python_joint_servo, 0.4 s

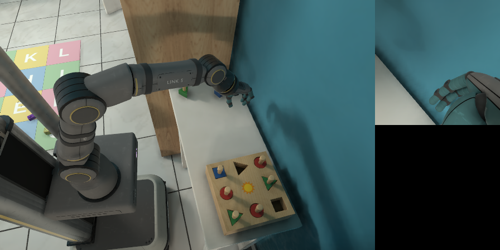R joints -3 14 16 92 -14 37 15, 548 155 112, 1 0 -100, 98 20 1, 32, tips 12 17 104, 20 62 106, 5 61 105. Torso joints 328. Base. Camera 355 -315 725, 3 55 -84, 100 -10 -3
arm.servo_j([-0.059, 0.253, 0.287, 1.612, -0.239, 0.649, 0.259])
arm.gripper.move(0.032)
arm.move_thumb(0.012, 0.017, 0.104)
arm.move_index(0.020, 0.062, 0.106)
arm.move_middle(0.005, 0.061, 0.105)
torso.move(0.328)
base.move(0.000, 0.000, 0.000)

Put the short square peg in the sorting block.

arm.servo_j([-0.305, 0.370, 0.293, 1.500, -0.419, 0.690, 0.506])
arm.move_thumb(0.013, 0.017, 0.104)
